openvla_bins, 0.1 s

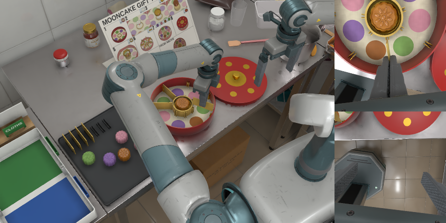R 365 -126 1233, 0 60 80, 87 -39 29, 128. L 136 -34 1364, 0 60 80, 43 -72 54, 1. Camera 1159, 0 -60 -80

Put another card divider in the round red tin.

128 128 128 128 128 128 255 128 129 129 128 128 128 1
